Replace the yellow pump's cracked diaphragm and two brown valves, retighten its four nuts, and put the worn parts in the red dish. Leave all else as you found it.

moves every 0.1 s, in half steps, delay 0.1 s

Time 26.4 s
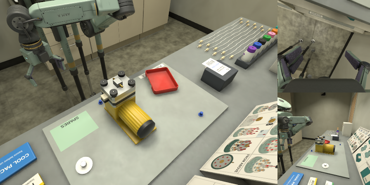C547 R406622382500600500446500416120e483565429

hold
B502498500
B507491498
B514482496
B521474495
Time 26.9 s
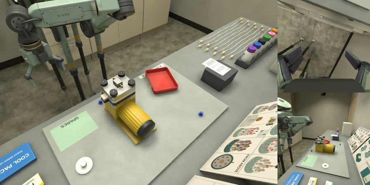C547 R405622379500600499445499416120e483565425

B526467494
B529463493
B531460492
B531460492
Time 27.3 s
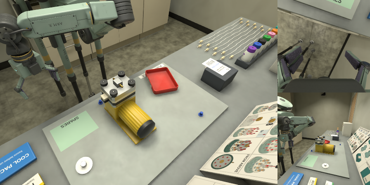C547 R404622359500600500444500417120e483565405

B529462492
B526467493
B521474495
B514482497
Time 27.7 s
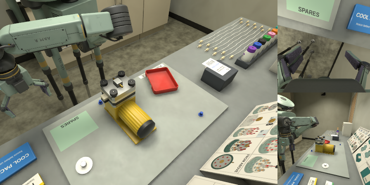C547 R403622341500600500442500418120e482565385

B506492498
hold
hold
hold
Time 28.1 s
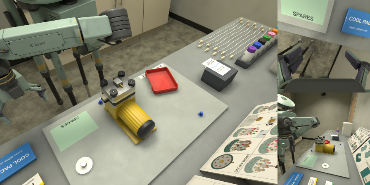C547 R402622339500600500442500419120e481565382

hold
hold
hold
R509472504500510500500e509518493
R521444508500520500460e521540484
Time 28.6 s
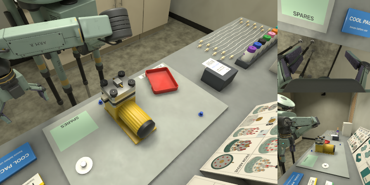C547 R403620339500600500440500420120e482566382

R548426516500530500460e537556488
R574426524500536500460e550544510
R598432530500540500460e561524538
R602444534501540498460e560506557
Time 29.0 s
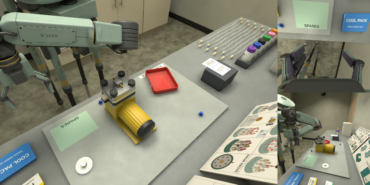C547 R416606343499600499423499436098e492574384

R608454536501540498460e561512559
R612460538503540499460e561514566
R612466538503540499460e557504577
R614470538501540498500e551486598
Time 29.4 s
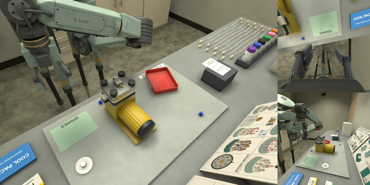C547 R438597351499600500408499460061e504576398

R614472538501540498500e545486602
R612474538501540498500e537488601
R612478538501540498500e529486605
R614480538501540498500e521480610
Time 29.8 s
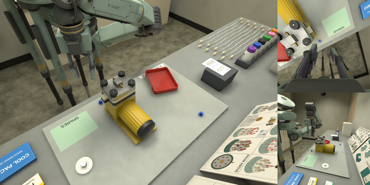C547 R461592358499600499401499487040e513574419

R612486538501538498500e512482605
R606494536503536499500e506490592
R584508527501530498500e508504565
R555520519501522498500e511516540
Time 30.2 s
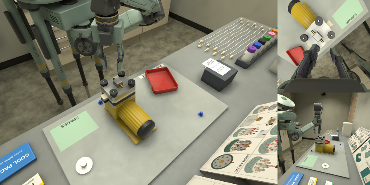C547 R482590366499600500401499512040e515572438

R527520508501514498500e508514518
hold
R501502498
R500502500
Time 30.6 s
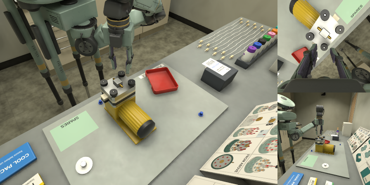C547 R485593367500600500402500518040e516574440

hold
hold
hold
R498514499499498502500
R496528499
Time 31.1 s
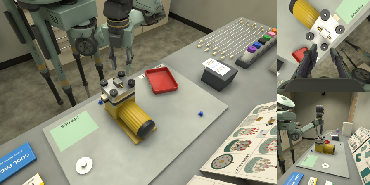C547 R485594367500600500402500518040e516575440

R496532499
R498524499500500500476
R498516499
R500508500
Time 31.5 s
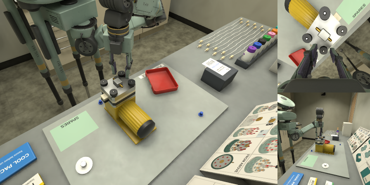C547 R485599367499600500401500517033e518578441

hold
hold
hold
R500500500501450498500
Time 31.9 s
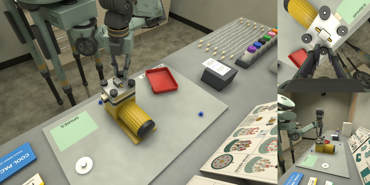C547 R485600367499600500401499517023e518578441

R501500498501400498490e471442538
R501500498501374498500
R501500498501372498500e472454528
R501500498501374498500e489484511
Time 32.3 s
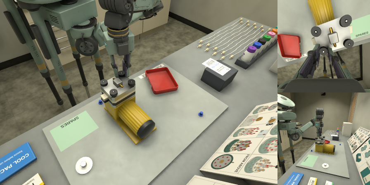C547 R485600366500600500417500444023e512567447

R503500499501372498500e497498501
R503500499501372498500e500500500
R502500501501370498500e500498500
R502500501501374498500e498496499
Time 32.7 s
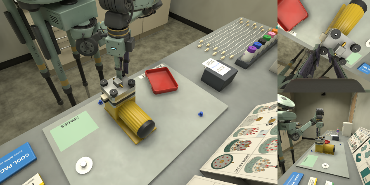C547 R485600366500600499492499400023e512567448

R502500501500372500500e503504497
R502500501500374500500e503504497
R502500501502370501500e501500498
R502500501502374501500e497496501
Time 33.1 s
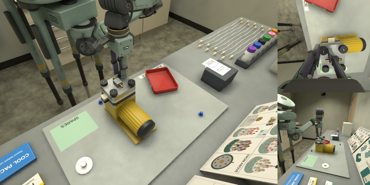C547 R485599366500600499574500432023e512567448

R502500501500392500510e501504496
R500500500500472500507
R500500500502562501500
R500500500502616501500e531554463
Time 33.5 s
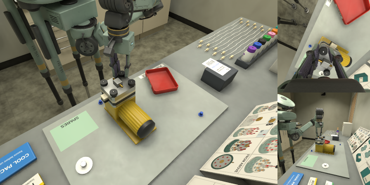C547 R485599366500600500587500451030e515572445

R500502500500626500500e518534475
R498502499500626500500e505512491
R498500499500626500500e499500497
R500498500500624500500e498498499
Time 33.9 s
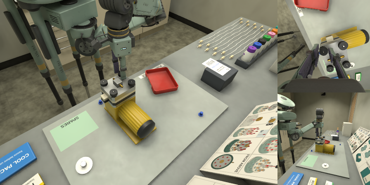C547 R485600366500600500517500401030e517576442

R500500500500628500500e499496502
R499500502500626500500e501502496
R497500501500628500500e502506494
R500500500500626500500e502506494
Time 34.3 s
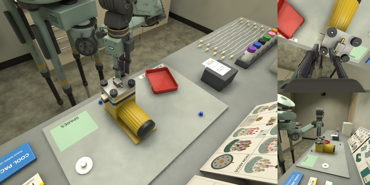C547 R485600366500600500433500426030e517577441

R500500500500626500500e501502498
R500500500500628500500e505510493
R499500502500612500488e505512491
R500500500500528500500
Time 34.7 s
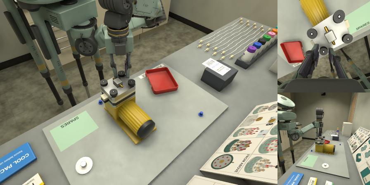C547 R485599366500600500400500501029e518579440

R500500500500436500500e477454532
R500500500500384500500
R500500500500372500500e468444535
R500500500500374500500e483470517
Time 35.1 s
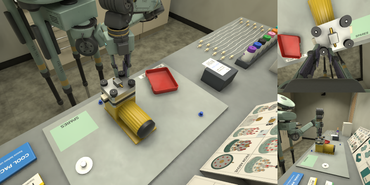C547 R485600366500600500417500444023e513569447

R500500500500370500492e492486505
R500500500500372500500e496494500
R500500500500374500500e496496499
R500500500500374500500e498498499
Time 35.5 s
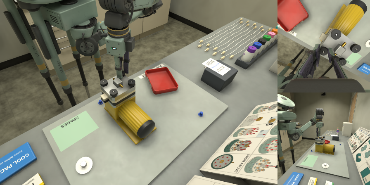C547 R485599366500600499492499400023e512567448

R500500500502372501500e501500498
R500500500502376501500e501500498
R500500500500374500500e501500498
R500500500500372500500e498498499
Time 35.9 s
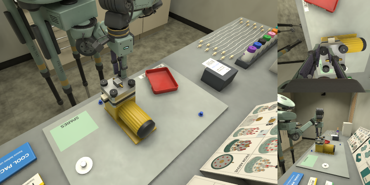C547 R485599366500600500573500432023e512567448

R500500500500390500510e497496501
R500500500500472500507
R501500498500564500500
R501500498500616500500
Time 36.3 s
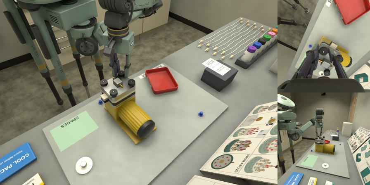C547 R485599366500600500587500450030e514571446

R501502498500624500500e525546469
R500500500500626500500e509518486
R499500502501628498500e499500497
R499500502500628500500e498498499
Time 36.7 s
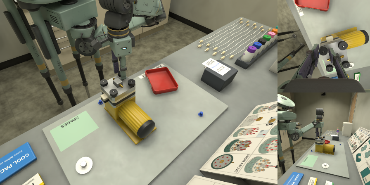C547 R485599366500600499516499401030e517577442

R500500500500624500500e500500500
R500500500500626500500e501500498
R498500499500626500500e501500498
R498500499500626500500e498498499
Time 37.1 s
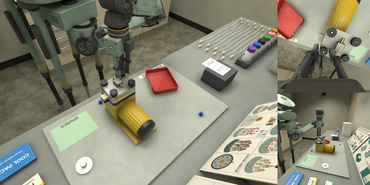C547 R485599366500600500433500426030e517577442

R500500500500626500500e497496503
R499500502500626500500e506516489
R499500502500612500488e512528479
R500500500500528500500
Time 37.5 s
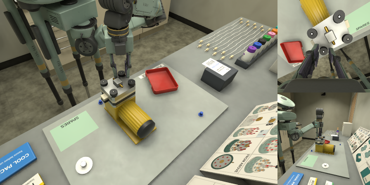C547 R485599366499600500400499501030e518579440

R501500498501436498500e481458529
R500498500501386498500
R500498500500374500500
R500498500500372500500e472452530
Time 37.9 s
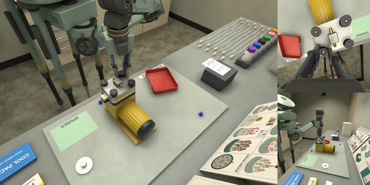C547 R485600366500600500417500444024e513570446

R500498500500372500492e487478512
R500498500500372500500e500500500
R500498500500372500500e503506497
R502498501500372500500e503504497
